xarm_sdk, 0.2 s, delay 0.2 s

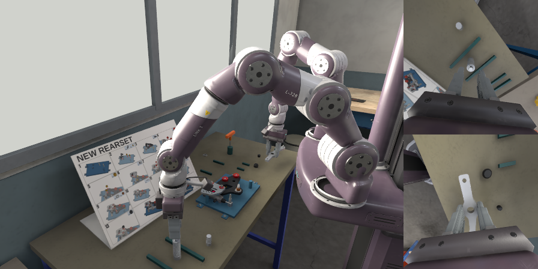R 242 -321 62, 0 0 -100, 96 -28 0, 31. L 457 321 106, 0 1 -100, -33 95 1, 33. Base. Camera 216 825 623, 29 -87 -39, -95 -32 0
right.set_servo_cartesian([242.3, -320.6, 61.8, -179.9, 0.0, 73.7])
right.set_gripper_position(282)
left.set_servo_cartesian([457.2, 321.4, 106.3, 179.5, -0.1, -161.0])
left.set_gripper_position(294)
base.move(0.0, 0.0, 0.0)

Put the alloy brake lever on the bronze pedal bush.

right.set_servo_cartesian([308.5, -243.2, 95.8, -179.8, 0.1, 73.8])
right.set_gripper_position(2)
left.set_servo_cartesian([457.3, 321.9, 106.0, 179.6, -0.1, -161.0])
